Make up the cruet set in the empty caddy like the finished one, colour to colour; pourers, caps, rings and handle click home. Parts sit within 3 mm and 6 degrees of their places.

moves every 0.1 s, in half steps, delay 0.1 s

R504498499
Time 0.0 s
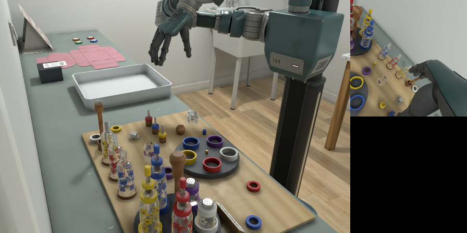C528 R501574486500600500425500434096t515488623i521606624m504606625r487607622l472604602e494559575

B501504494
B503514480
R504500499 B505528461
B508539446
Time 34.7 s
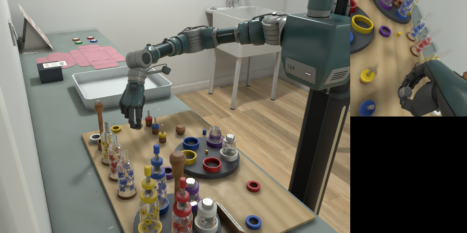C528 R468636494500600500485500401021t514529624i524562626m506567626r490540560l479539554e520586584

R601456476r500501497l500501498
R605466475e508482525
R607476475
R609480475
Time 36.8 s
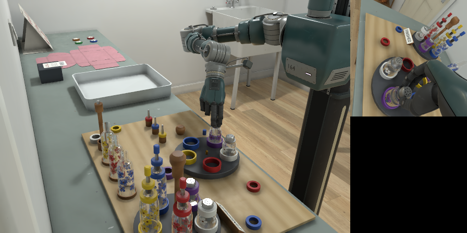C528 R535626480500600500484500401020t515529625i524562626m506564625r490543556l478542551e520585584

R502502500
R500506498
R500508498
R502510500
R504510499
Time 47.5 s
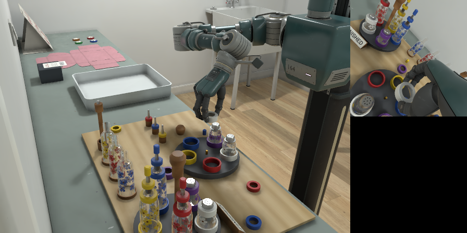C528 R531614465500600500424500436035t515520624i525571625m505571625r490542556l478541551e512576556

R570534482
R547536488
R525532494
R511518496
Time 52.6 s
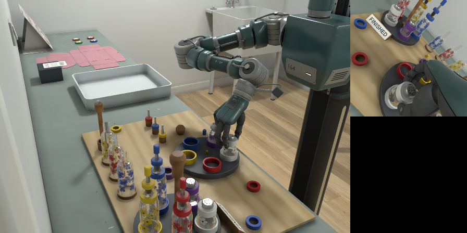C528 R544633461500600500424500434043t514516624i525573625m506574624r490543556l478541551e514589545

Rt501500501i499503501m500504501r500499504l501499506
Ri499500500m500499501r500497504
Rm500498500r500498503l501499504
R502502500t500501500r500499503l500500502
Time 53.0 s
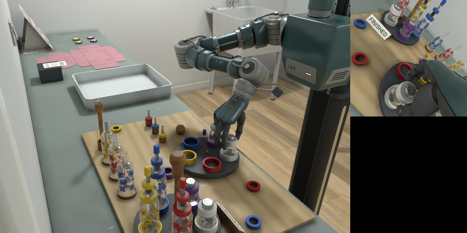C528 R544633461500600500424500435054t515512624i524580626m506582625r490541561l478540556e514589545

Rr500500502
Rr500500502l500500501
Rr500500502
R502500500
R502490500t500495500i500505500m500505500r500501501
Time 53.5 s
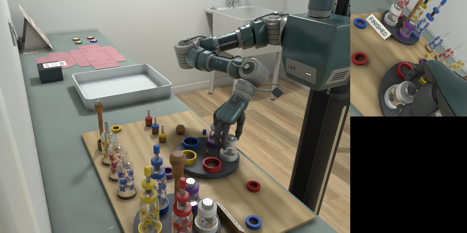C528 R544633461500600500424500435051t515514625i523580626m506580625r490539565l478539559e514589546

R502470500e494478499
R499448496500496500500
R493432493500488500500
R469442487500478500500
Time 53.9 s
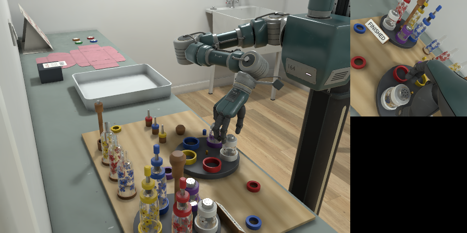C528 R543625461500600500426500433060t515509625i523584626m506584625r490540566l479539560e513585545

R437472477500472500500
R413504467500470500500
R406524464500468500500e500500536
R408538463500466500500e502504522
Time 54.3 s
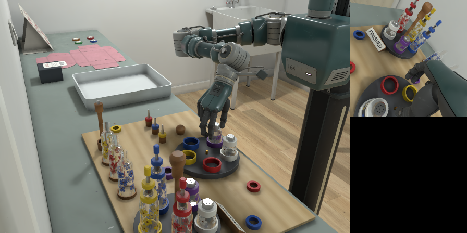C528 R529621455500600500441500419060t515509624i523584626m506584625r490540566l479539560e512580552

R411542465498468500500
R411548467498468500500
R413552468498468502500
R421552469498468502500
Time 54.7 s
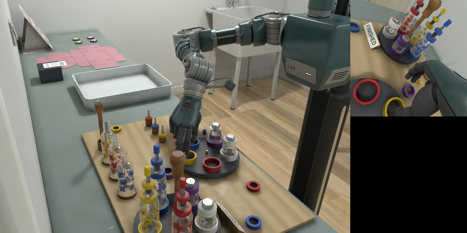C528 R512628449501600500460501408060t515509624i523584626m506584625r490540566l479539560e512582554

R437550475500472502500
R456546483500476500500
R478538490498482500500
R491526495498490502500
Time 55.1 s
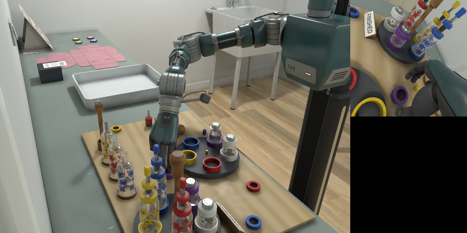C528 R497640443500600500481500402060t515509624i523584626m506584625r490540566l479539560e513586549

R498512498500496502500
hold
hold
hold
R502516500t500506500i500496500m500495500
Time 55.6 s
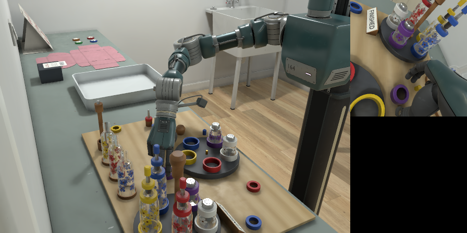C528 R496642443500600500484500401060t515509624i523584626m506584625r490540566l479539560e514588548

R502532500
R502534498i500496500
R502524498t500504500i500495500m500495500e501504496
Rt500504500i500495500m500495500e500500498
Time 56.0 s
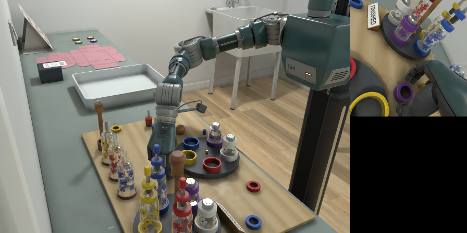C528 R496647443500600500484500401051t515514625i523581626m506580625r490540566l479539560e514590547

R502502500t500504500i500495500
Rt500504500i500495500m500496500
Rt500504500i500494500m500496500
Rt500504500i500494500m500496500
